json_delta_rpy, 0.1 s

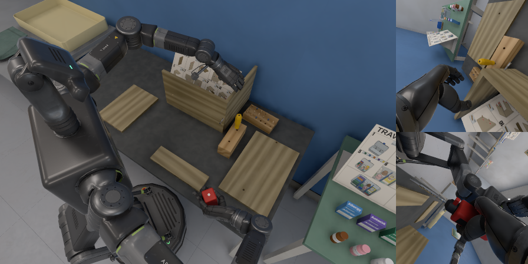R 296 -236 249, 18 98 -11, -97 16 -18, 3, tips 15 35 121, 20 58 123, 4 46 121, -12 51 120, -28 89 109. L 638 122 310, 46 22 -86, -29 95 9, 56, tips 14 -11 124, 21 -82 126, 4 -82 125, -13 -83 122, -27 -85 109. Base. Camera 122 -471 1050, 28 49 -83, 87 -50 0

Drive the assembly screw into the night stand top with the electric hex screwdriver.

{"right": {"position": {"x": 5.0, "y": 10.0, "z": -5.2}, "rotation": {"roll": -0.4, "pitch": -3.4, "yaw": 2.0}, "grip": 0.00}, "left": {"position": {"x": 2.8, "y": 0.6, "z": -1.9}, "grip": 0.59}}
